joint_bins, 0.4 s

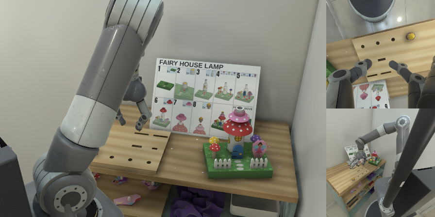R joints 16 27 61 114 -44 64 -69, 440 274 160, -2 3 -100, -34 94 3, 43, tips 0 -34 176, 30 125 157, 0 32 178, -30 125 157. Torso joints 771. Camera -173 -591 828, 57 65 -50, 75 -66 0

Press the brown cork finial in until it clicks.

78 138 118 143 118 101 193 72 128 128 128 128 128 128 128 128 128 128 128 128 128
